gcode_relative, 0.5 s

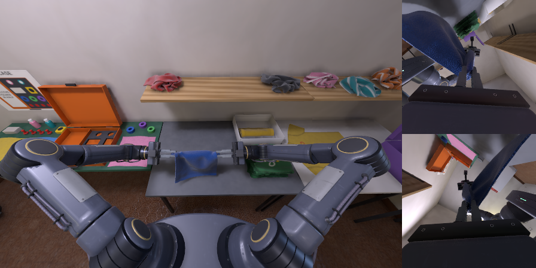R 426 -87 208, -1 100 -8, -80 -5 -60, 9. L 426 137 208, 0 -100 -8, 80 -4 60, 10. Base. Head 0 48. Camera 52 0 773, 67 0 -74, 0 -100 0

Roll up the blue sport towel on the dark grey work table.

T1 G91 G1 X4.6 Y0.3 Z-0.8 A-0.4 B33.8 C-2.8 S5.0
T2 G91 G1 X4.5 Y0.5 Z-1.6 A-0.1 B33.5 C2.7 S6.0
